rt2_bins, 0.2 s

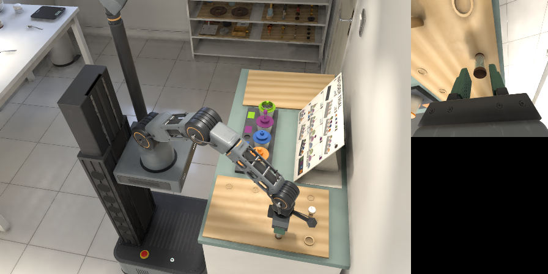R 589 -215 93, 0 -1 -100, -8 -100 1, 38. Base. Camera 566 -885 1268, -21 65 -73, 97 23 -8

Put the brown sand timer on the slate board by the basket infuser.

0 128 128 120 128 128 128 152 128 128 128
